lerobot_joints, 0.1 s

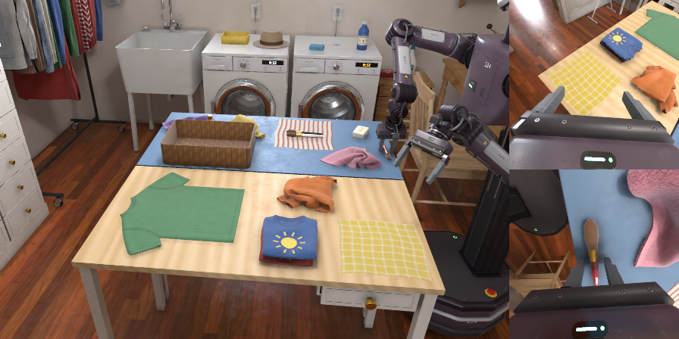R joints 104 10 -127 106 -68 6 94, 392 -103 22, -1 -26 -97, 100 -5 0, 38. L joints -3 25 9 134 10 -96 26, 480 390 208, 58 40 -71, 57 -82 0, 110. Torso joints 704. Base. Camera 975 1482 870, -1 -86 -51, -100 1 0
{"right_j1.pos": 104.2, "right_j2.pos": 10.0, "right_j3.pos": -127.1, "right_j4.pos": 105.9, "right_j5.pos": -68.1, "right_j6.pos": 5.8, "right_j7.pos": 94.3, "right_grip.pos": 35, "left_j1.pos": -2.5, "left_j2.pos": 25.2, "left_j3.pos": 8.8, "left_j4.pos": 134.0, "left_j5.pos": 10.1, "left_j6.pos": -95.9, "left_j7.pos": 26.0, "left_grip.pos": 100, "t1.pos": 703.6, "forward.pos": 0.0, "left.pos": 0.0, "turn_left.pos": 0.0}

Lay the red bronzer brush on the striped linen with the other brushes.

{"right_j1.pos": 104.0, "right_j2.pos": 9.3, "right_j3.pos": -128.3, "right_j4.pos": 105.4, "right_j5.pos": -66.7, "right_j6.pos": 5.5, "right_j7.pos": 94.5, "right_grip.pos": 35, "left_j1.pos": -2.6, "left_j2.pos": 25.2, "left_j3.pos": 8.8, "left_j4.pos": 134.1, "left_j5.pos": 10.1, "left_j6.pos": -95.9, "left_j7.pos": 26.0, "left_grip.pos": 100, "t1.pos": 703.8, "forward.pos": 0.0, "left.pos": 0.0, "turn_left.pos": 0.0}
